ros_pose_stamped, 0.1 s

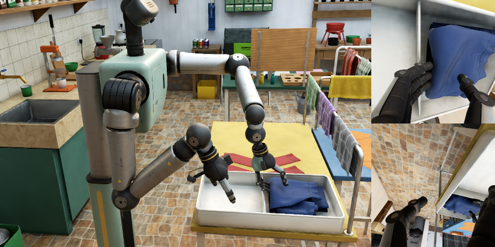R 422 -284 214, 42 2 -91, -33 94 -13, 106, tips 0 -21 144, 23 103 128, 0 103 129, -23 104 128. L 567 -4 90, 28 0 -96, 96 1 28, 54, tips 0 61 145, 23 -10 147, 0 -10 147, -23 -10 147. Base. Camera 471 -1271 869, -17 91 -37, 98 17 -4
right_pose: {position: {x: 0.4223, y: -0.2836, z: 0.2138}, orientation: {x: -0.177, y: 0.961, z: -0.030, w: 0.212}}
right_gripper: {position: 0.1061}
right_thumb: {thumb_x: 0.0000, thumb_y: -0.0211, thumb_z: 0.1436}
right_index: {index_x: 0.0230, index_y: 0.1032, index_z: 0.1281}
right_middle: {middle_x: 0.0000, middle_y: 0.1027, middle_z: 0.1291}
right_ring: {ring_x: -0.0230, ring_y: 0.1037, ring_z: 0.1282}
left_pose: {position: {x: 0.5668, y: -0.0035, z: 0.0902}, orientation: {x: 0.695, y: 0.705, z: 0.100, w: 0.099}}
left_gripper: {position: 0.0540}
left_thumb: {thumb_x: 0.0000, thumb_y: 0.0614, thumb_z: 0.1453}
left_index: {index_x: 0.0230, index_y: -0.0097, index_z: 0.1468}
left_middle: {middle_x: 0.0000, middle_y: -0.0103, middle_z: 0.1468}
left_ring: {ring_x: -0.0230, ring_y: -0.0099, ring_z: 0.1471}
base: {forward: 0.0000, left: 0.0000, turn_left: 0.000}

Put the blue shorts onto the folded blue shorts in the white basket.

right_pose: {position: {x: 0.4224, y: -0.2835, z: 0.2137}, orientation: {x: -0.177, y: 0.961, z: -0.030, w: 0.212}}
right_gripper: {position: 0.1062}
right_thumb: {thumb_x: 0.0000, thumb_y: -0.0216, thumb_z: 0.1442}
right_index: {index_x: 0.0230, index_y: 0.1024, index_z: 0.1288}
right_middle: {middle_x: 0.0000, middle_y: 0.1052, middle_z: 0.1266}
right_ring: {ring_x: -0.0230, ring_y: 0.1033, ring_z: 0.1287}
left_pose: {position: {x: 0.5551, y: -0.0029, z: 0.0985}, orientation: {x: 0.696, y: 0.706, z: 0.096, w: 0.094}}
left_gripper: {position: 0.0537}
left_thumb: {thumb_x: 0.0000, thumb_y: 0.0611, thumb_z: 0.1454}
left_index: {index_x: 0.0230, index_y: -0.0095, index_z: 0.1468}
left_middle: {middle_x: 0.0000, middle_y: -0.0099, middle_z: 0.1467}
left_ring: {ring_x: -0.0230, ring_y: -0.0097, ring_z: 0.1470}
base: {forward: 0.0000, left: 0.0001, turn_left: 0.000}
